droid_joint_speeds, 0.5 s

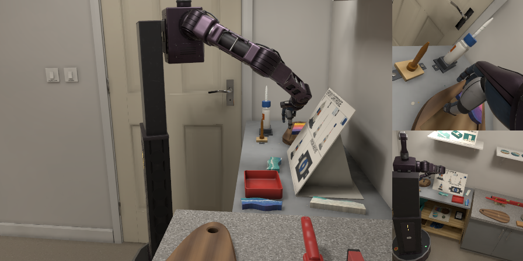R joints 55 43 -90 71 -51 43 88, 472 -123 933, 3 18 -98, 5 98 18, 35, tips 12 7 105, 13 73 106, 6 37 62, -8 34 56, -18 33 50. Torso joints 857. Base. Camera -223 -1581 1330, 18 95 -26, 98 -20 -3

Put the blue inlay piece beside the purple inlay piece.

[-0.04, 0.32, -0.07, 0.34, -0.13, 0.38, -0.44, 0.56, 0.000, 0.000, 0.000, 0.000, 0.000, 0.000, 0.000, 0.000, 0.000, 0.000, 0.000, 0.000, 0.000, 0.000, 0.000, 0.000, 0.000, 0.000, 0.000]
